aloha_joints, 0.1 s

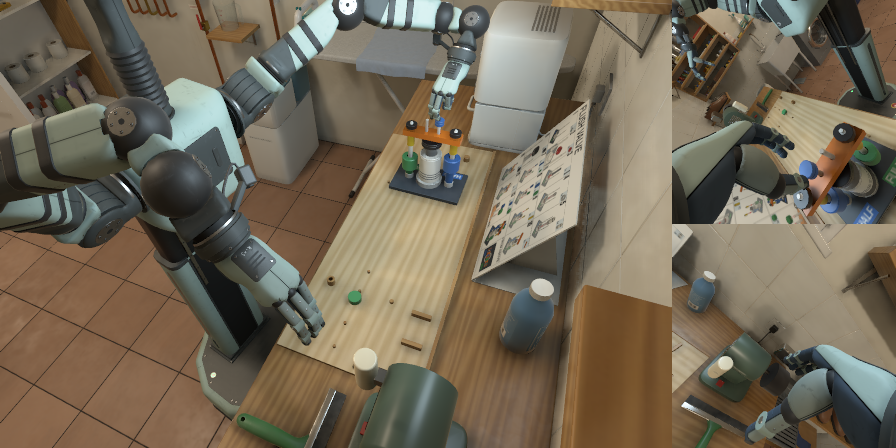R joints 152 28 54 89 67 -23 -32, 538 -187 418, 0 0 -100, 100 0 0, 81, tips 13 -10 103, 18 89 104, 3 90 105, -11 90 102. L joints 144 51 -11 57 -30 -95 -98, 434 494 265, 0 0 -100, 2 100 0, 35, tips 13 -15 106, 22 -63 107, 6 -63 107, -8 -34 51. Torso joints 828. Base. Camera 786 -354 883, -44 50 -75, 81 57 -9
[2.512, 0.891, -0.190, 0.997, -0.528, -1.656, -1.703, 0.43, 0.013, -0.015, 0.106, 0.022, -0.063, 0.107, 0.006, -0.063, 0.107, -0.008, -0.034, 0.051, 2.661, 0.487, 0.948, 1.550, 1.174, -0.397, -0.551, 1.00, 0.013, -0.010, 0.103, 0.018, 0.089, 0.104, 0.003, 0.090, 0.105, -0.011, 0.090, 0.102, 0.828, 0.000, 0.000, 0.000]

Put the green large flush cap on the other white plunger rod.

[2.566, 0.848, -0.238, 1.100, -0.558, -1.599, -1.674, 0.72, 0.013, -0.003, 0.104, 0.020, -0.075, 0.105, 0.005, -0.075, 0.105, -0.008, -0.034, 0.055, 2.661, 0.488, 0.947, 1.551, 1.173, -0.397, -0.551, 1.00, 0.013, -0.010, 0.103, 0.018, 0.089, 0.104, 0.003, 0.090, 0.105, -0.011, 0.090, 0.102, 0.828, 0.000, 0.000, -0.001]
